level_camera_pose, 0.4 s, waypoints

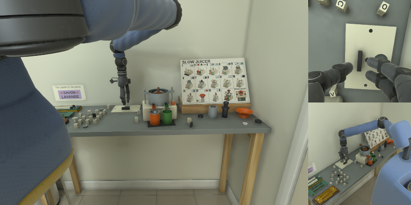R -214 354 1062, 0 100 0, 2 0 100, 26, tips 0 -25 177, 15 24 178, -15 24 178. Base. Camera 426, -1 33 94, 100 4 0
R447588516500600500502500600026t500500500i500500500m500500500 B500500500

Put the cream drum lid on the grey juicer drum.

R447598515500600500502500600026m500499500
